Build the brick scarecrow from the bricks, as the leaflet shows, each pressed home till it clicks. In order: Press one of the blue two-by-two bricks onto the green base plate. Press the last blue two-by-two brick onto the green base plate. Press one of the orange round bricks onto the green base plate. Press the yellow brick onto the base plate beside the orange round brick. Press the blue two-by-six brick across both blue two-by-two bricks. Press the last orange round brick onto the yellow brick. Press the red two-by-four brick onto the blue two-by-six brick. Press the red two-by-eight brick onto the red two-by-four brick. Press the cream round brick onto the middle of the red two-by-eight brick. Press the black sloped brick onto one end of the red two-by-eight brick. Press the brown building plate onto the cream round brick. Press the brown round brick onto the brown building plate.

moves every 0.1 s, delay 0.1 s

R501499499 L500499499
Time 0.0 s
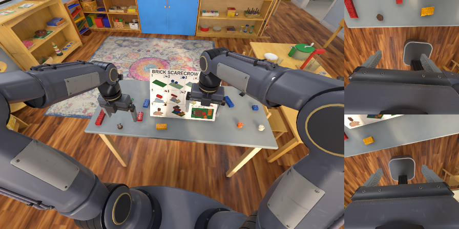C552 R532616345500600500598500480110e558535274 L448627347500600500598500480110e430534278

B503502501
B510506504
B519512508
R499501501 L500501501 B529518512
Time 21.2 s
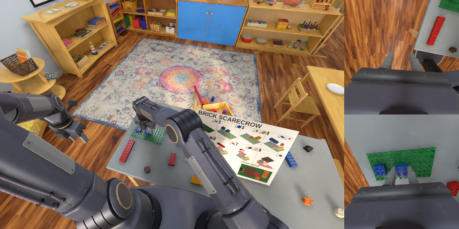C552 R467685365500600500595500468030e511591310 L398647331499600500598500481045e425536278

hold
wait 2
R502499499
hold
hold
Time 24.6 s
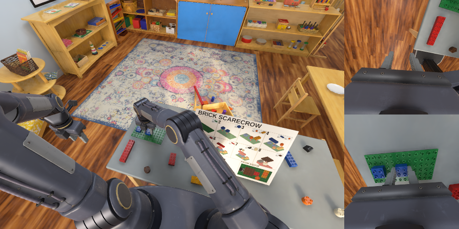C552 R467688366500600501595500469030e511593311 L398647331499600500598500481045e425536279

R501498498
hold
hold
hold
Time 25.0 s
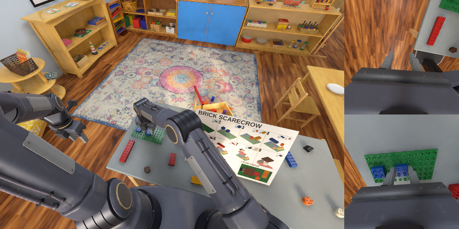C552 R467687365500600501595500469041e511592310 L398647331499600500598500481045e425536278

hold
R501498499
R501489499
R502479498
R511472490
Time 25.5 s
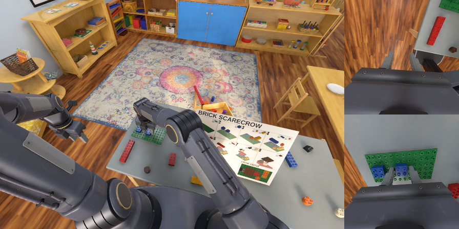C552 R467684365500600501595500469041e512589310 L398647331499600500598500481045e426536278

R522473479499501500504
R533476470
R538481465
R541483462
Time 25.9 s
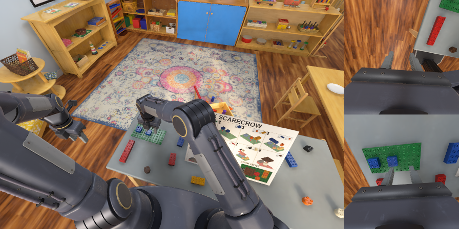C552 R475675358500600500595500468046e517574306 L398647331500600500598500481045e425536278

R542484462
R543485463
R543486464500499499500
R545487466500496499500
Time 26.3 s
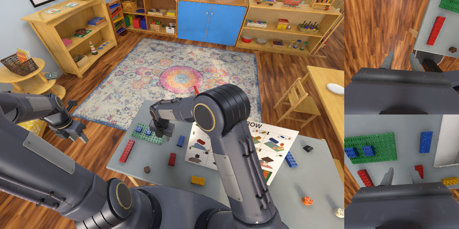C552 R492668343499600500595501468045e529555298 L398647331500600500598500481045e425536279

R546487467499493500500
R548489470499492500500
R550490471500491499500
R551490472500490499500
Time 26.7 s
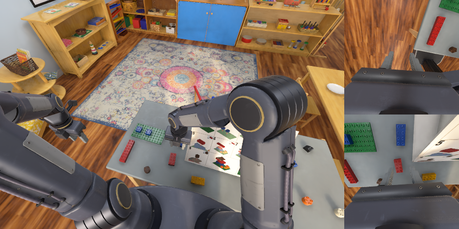C552 R511663329499600500597501476045e542544289 L398647331500600500598500481045e425536279

R551491474499490500500
R552493477499490500500
R554494478500490499500
R553494479500491499500
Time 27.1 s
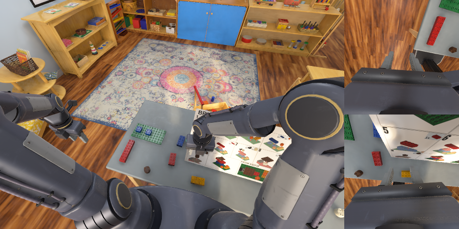C552 R532660319499600500600501491045e559537280 L398647331500600500598500481045e425536279

R553496480500491500500
R553498481500490500500
R554500481500490499500
R554501481500490499500
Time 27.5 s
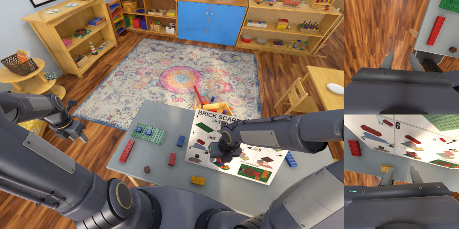C552 R555658310499600501600501505045e574535269 L398647331500600500598500481045e425536279

R554502481500490499500
R555504480500490499500
R553506481500490499500
R554508481500490500500
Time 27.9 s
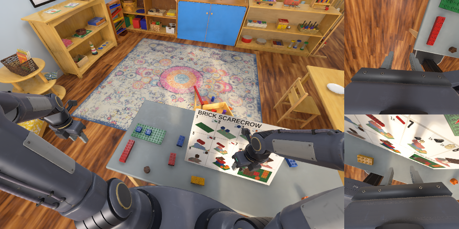C552 R577659302500600501598500519045e583535260 L398647331500600500598500481045e425536279

R553508481500490500500
R554510481500490499500
R552511482500490499500
R552512482500490499500
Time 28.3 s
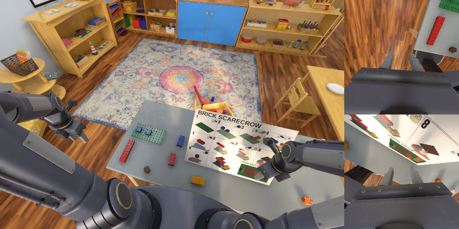C552 R600663294499600501594500533045e590537256 L398647331499600500598500481045e425536279

R553512482500490499500
R552513481500490499500
R553513481500490500500
R551513482500490500500
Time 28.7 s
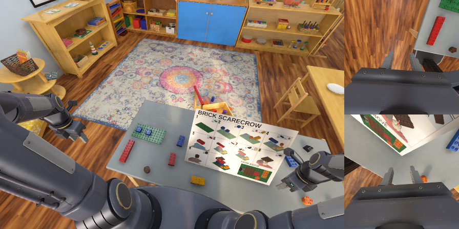C552 R622668287500600500589500546045e598541256 L398647331499600500598500481045e425536279

R553514481500490499500
R550514482500491499500
R546514483500492499500
R534516487
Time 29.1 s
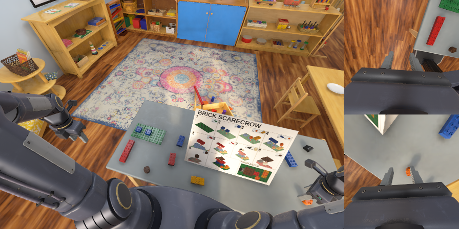C552 R644674279500600500581500558045e609549256 L398647331499600500598500481045e425536279

R522517492
R510515497
R503512499
R500507499500500500500
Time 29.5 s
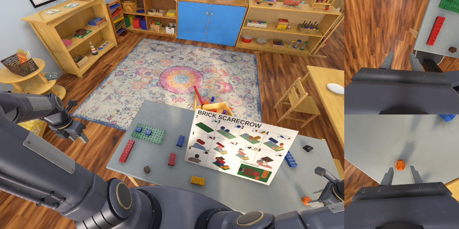C552 R654681276500600500579500561045e617557256 L398647331499600500598501481045e425536279

hold
R499499499
hold
hold
